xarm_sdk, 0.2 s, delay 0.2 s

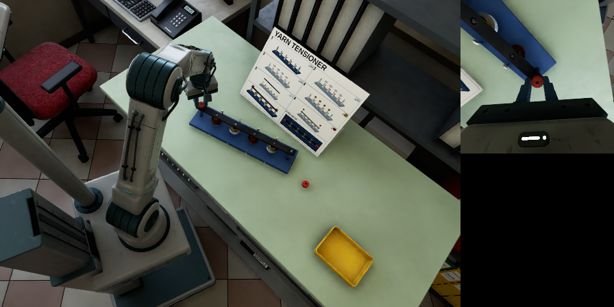R 398 339 99, 0 0 -100, -100 4 0, 24. Base. Camera 145 -299 1040, 25 38 -89, 90 -42 7
arm.set_servo_cartesian([397.7, 339.5, 98.9, 179.9, 0.1, -92.4])
arm.set_gripper_position(187)
base.move(0.0, 0.0, 0.0)

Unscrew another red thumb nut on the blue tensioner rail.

arm.set_servo_cartesian([396.8, 340.0, 98.8, 179.9, 0.0, -39.9])
arm.set_gripper_position(141)
base.move(-0.1, 0.0, 0.0)
